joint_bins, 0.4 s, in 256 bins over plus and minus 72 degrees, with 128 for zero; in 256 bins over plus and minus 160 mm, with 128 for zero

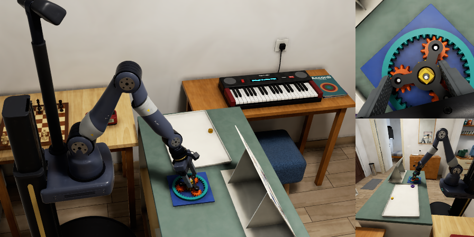R joints 12 38 107 -30 13 -136, 505 -120 53, 37 -19 -91, -47 -88 0, 72. Torso joints 509. Base. Camera 140 -1382 1378, 18 77 -61, 98 -21 3

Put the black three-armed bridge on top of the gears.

128 130 128 123 126 134 146 128 128 128 128
